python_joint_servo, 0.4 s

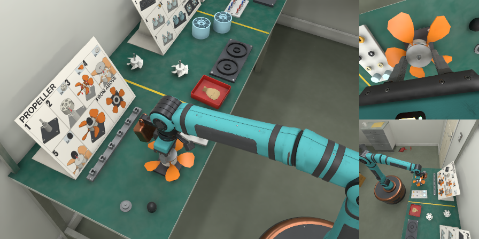R joints 0 5 101 0 74 -4, 702 1 894, 0 0 -100, -7 100 0, 57. Camera 395 512 1920, 27 -52 -81, -87 -49 2
arm.servo_j([-0.002, 0.088, 1.762, -0.002, 1.285, -0.065])
arm.gripper.move(0.057)

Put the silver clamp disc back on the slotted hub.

arm.servo_j([-0.002, 0.088, 1.774, -0.002, 1.273, -0.065])
arm.gripper.move(0.051)
